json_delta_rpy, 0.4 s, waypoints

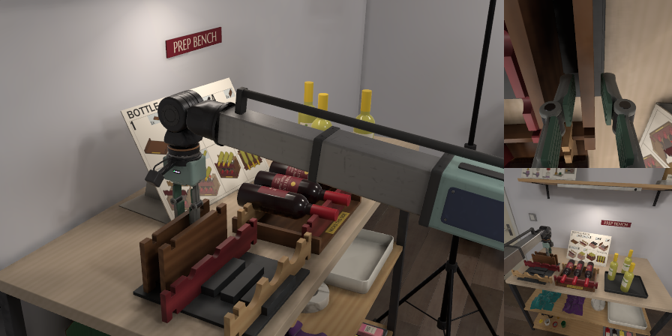R 849 -34 109, 0 0 -100, 100 -2 0, 25. Camera 244 817 642, 43 -82 -38, -88 -47 0

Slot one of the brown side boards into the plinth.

{"arm": {"position": {"x": -0.2, "y": 0.0, "z": -4.5}, "rotation": {"roll": 0.0, "pitch": -0.1, "yaw": 0.0}, "grip": 0.00}}
